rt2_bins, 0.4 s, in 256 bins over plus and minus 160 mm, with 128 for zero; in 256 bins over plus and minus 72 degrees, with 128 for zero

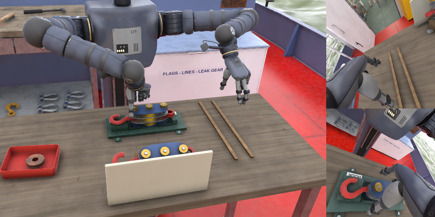R 414 -57 94, -1 0 -100, -89 46 0, 96, tips 16 -12 123, 24 101 126, 6 107 126, -10 40 66, -22 39 59. L 511 291 143, 2 0 -100, -99 -13 -2, 96, tips 16 12 123, 24 -106 124, 7 -106 126, -10 -40 66, -21 -39 60. Base. Camera 1387 -341 734, -78 32 -54, 35 93 4

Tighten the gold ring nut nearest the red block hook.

0 136 112 148 128 127 157 0 128 128 128 128 128 128 128 128 128 128 128 128 128 128 128 128 128 128 128 128 128 0 128 128 128 128 128 128 128 128 128 128 128 128 128 128 128 128 128 128
